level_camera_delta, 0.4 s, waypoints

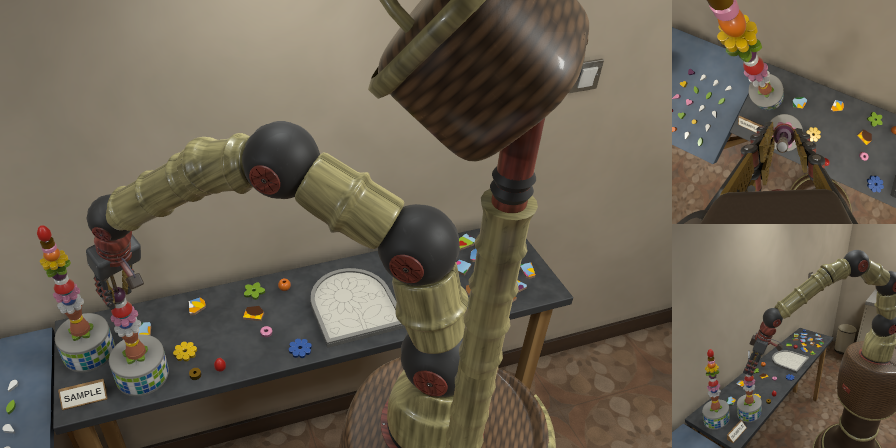R -473 1021 1001, -23 94 26, 73 0 68, 32. Base. Camera 2047, -1 64 77, 100 1 0

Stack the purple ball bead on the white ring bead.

R500499500500500500515 B500500500
